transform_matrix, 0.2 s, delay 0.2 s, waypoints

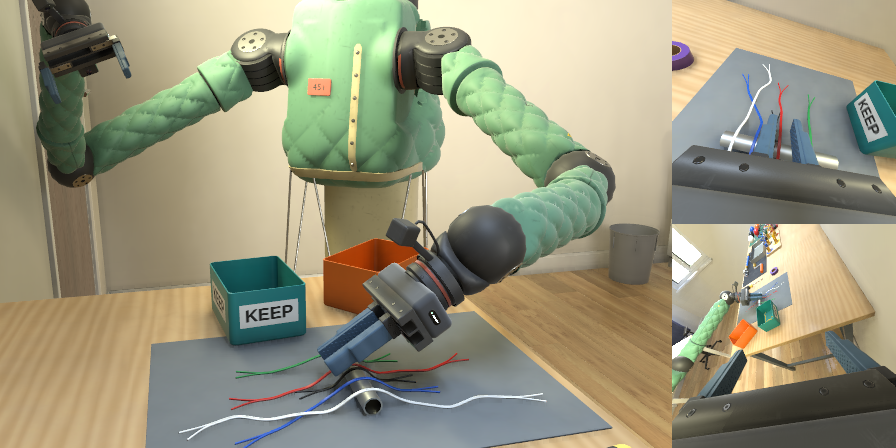R 769 -209 306, 52 65 -55, 58 -74 -33, 110. L 1060 335 34, 51 -67 -53, -80 -61 0, 20. Camera 1666 565 352, -91 -34 -25, -35 94 0
right matrix: 0.625 0.581 0.522 0.769 0.148 -0.744 0.651 -0.209 0.767 -0.330 -0.551 0.306; gripper: 0.110
left matrix: 0.324 -0.796 0.512 1.060 -0.424 -0.606 -0.673 0.335 0.846 0.001 -0.533 0.034; gripper: 0.020

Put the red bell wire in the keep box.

right matrix: 0.624 0.581 0.523 0.769 0.148 -0.744 0.651 -0.208 0.767 -0.329 -0.550 0.306
left matrix: 0.314 -0.803 0.507 1.063 -0.430 -0.596 -0.678 0.332 0.847 -0.005 -0.532 0.025
